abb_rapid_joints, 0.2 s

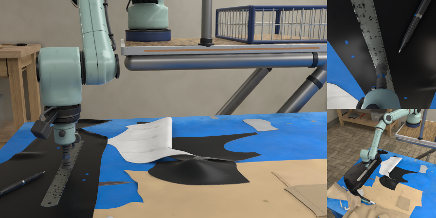R joints -63 86 36 51 -46 54 10, 480 642 2, 0 0 -100, 100 -4 0, 0. Camera 366 1356 290, -11 -97 -24, -99 11 -1
MoveAbsJ [-63.2,86.2,35.9,51.4,-46.3,54.0,9.9], vmax, fine, tool0;
g_MoveTo 0.0;

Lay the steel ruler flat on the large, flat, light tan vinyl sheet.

MoveAbsJ [-63.1,86.3,35.9,51.4,-46.3,53.9,9.9], vmax, fine, tool0;
